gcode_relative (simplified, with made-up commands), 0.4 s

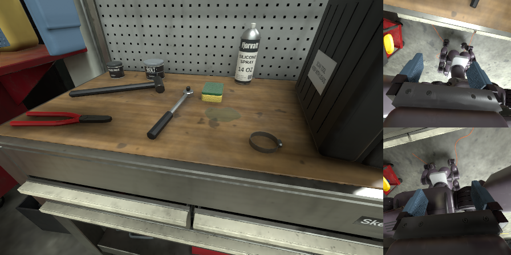R 433 -154 274, 0 0 -100, 0 -100 0, 94. L 534 226 216, 0 0 -100, 0 -100 0, 94. Camera 377 16 239, 80 15 -59, 18 -98 0

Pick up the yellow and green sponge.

T2 G91 G1 X20.4 Y-10.5 Z-3.9
